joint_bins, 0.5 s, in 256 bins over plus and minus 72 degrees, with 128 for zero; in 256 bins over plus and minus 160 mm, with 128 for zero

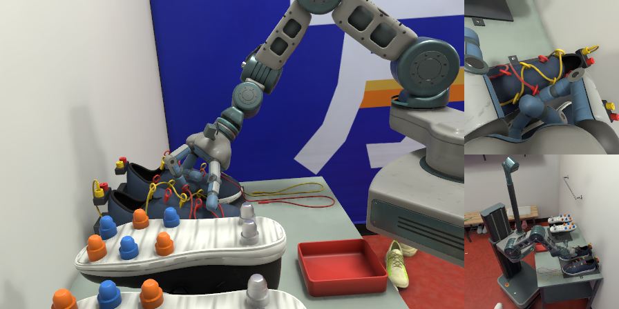R joints 34 -69 44 107 -36 -7 51, 498 350 94, 8 76 -65, 99 -14 -5, 83, tips 0 -126 136, 8 0 130, 0 -24 98, -8 0 130. Torso joints 572. Base. Camera -122 708 433, 72 -60 -34, -66 -75 -7

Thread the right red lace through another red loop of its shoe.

131 130 117 130 130 138 130 133 128 128 128 128 128 128 128 128 128 128 128 128 128 128 128 128
